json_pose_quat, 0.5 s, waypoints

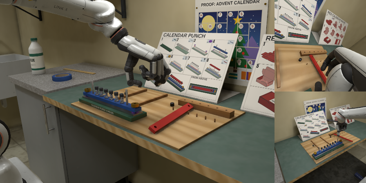R 582 -84 973, 3 -1 -100, 67 -74 3, 24, tips 24 35 154, 24 98 156, 9 62 105, -14 57 94, -30 56 85. Base. Camera -57 -750 1229, 63 72 -28, 74 -67 -5
{"arm": {"position": [0.582, -0.084, 0.973], "rotation": [0.012, 0.933, 0.360, 0.014], "gripper": 0.024, "thumb": [0.024, 0.035, 0.154], "index": [0.024, 0.098, 0.156], "middle": [0.009, 0.062, 0.105], "ring": [-0.014, 0.057, 0.094], "little": [-0.030, 0.056, 0.085]}, "base": [0.000, 0.000, 0.000]}

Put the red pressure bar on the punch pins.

{"arm": {"position": [0.596, -0.158, 0.956], "rotation": [0.016, 0.982, 0.186, 0.006], "middle": [0.008, 0.062, 0.105], "little": [-0.030, 0.056, 0.084]}}
